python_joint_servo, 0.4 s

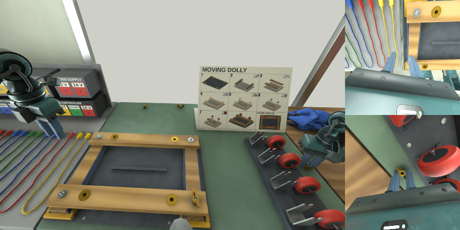R joints 77 71 -89 83 -93 78 -148, 456 -476 9, 0 0 -100, 34 94 0, 16. L joints 100 73 -89 105 -85 99 17, 418 381 165, 0 0 -100, -25 -97 -1, 34. Torso joints 337. Base. Camera 116 4 473, 80 4 -60, 5 -100 0
right.servo_j([1.341, 1.248, -1.551, 1.447, -1.617, 1.365, -2.588])
right.gripper.move(0.016)
left.servo_j([1.738, 1.280, -1.554, 1.833, -1.483, 1.729, 0.303])
left.gripper.move(0.034)
torso.move(0.337)
base.move(0.000, 0.000, 0.000)

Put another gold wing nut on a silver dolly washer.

right.servo_j([1.378, 1.265, -1.527, 1.470, -1.613, 1.425, -2.584])
right.gripper.move(0.000)
